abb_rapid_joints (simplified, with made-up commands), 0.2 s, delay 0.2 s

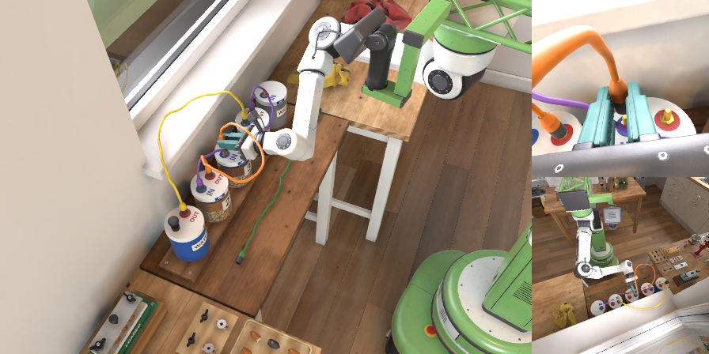R joints 10 83 -129 114 -3 -90 -57, 835 307 1012, 93 19 -33, 20 -98 0, 18. Torso joints 489. Base. Camera 136 978 2041, 39 -48 -78, -81 -59 -5
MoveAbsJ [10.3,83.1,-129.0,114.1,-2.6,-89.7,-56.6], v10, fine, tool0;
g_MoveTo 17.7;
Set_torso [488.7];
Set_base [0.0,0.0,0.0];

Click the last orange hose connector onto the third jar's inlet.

MoveAbsJ [10.3,82.9,-129.0,114.2,-2.8,-89.8,-56.6], v10, fine, tool0;
g_MoveTo 0.0;
Set_base [0.1,0.1,0.0];
